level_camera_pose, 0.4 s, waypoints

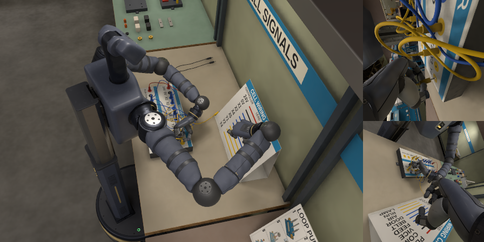R 254 1095 751, 14 96 23, -82 -1 57, 13, tips 18 27 107, 18 67 107, 7 43 74, -10 40 66, -22 39 60. L 14 1310 879, 3 60 -80, 100 0 4, 0, tips 17 -35 106, 19 -56 108, 7 -45 62, -10 -43 55, -22 -42 51. Base. Camera 1385, 1 79 61, 100 -1 0
R564774438514596523418499557013t500500500i500500500m500500500r500500500l500500500 L503827470503560420600500504000t500500500i500500500m500500500r500500500l500500500 B500500500

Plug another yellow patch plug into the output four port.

Ri500501500 L504828472503558419600500504001t503484491i503516490l501501501
